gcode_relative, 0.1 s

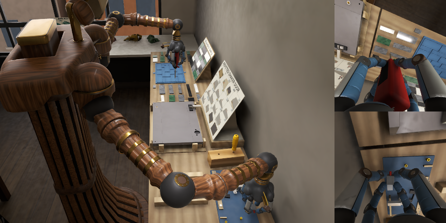R 709 -495 67, 1 0 -100, -51 86 0, 32, tips 0 -26 179, 26 1 179, 0 26 178, -27 -1 178. L 618 642 281, -2 0 -100, -83 56 2, 35, tips 0 30 176, 27 -2 176, -1 -25 176, -27 1 176. Base. Camera 181 -1121 1097, 17 80 -57, 98 -21 -1

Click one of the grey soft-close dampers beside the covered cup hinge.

T1 G91 G1 X-5.0 Y17.8 Z3.7 A0.1 B0.4 C-1.3 S17.8
T1 M100 (middle) -0.6 -1.7 -1.1
T2 G91 G1 X0.0 Y0.0 Z0.0 A0.0 B0.0 C0.0 S20.5
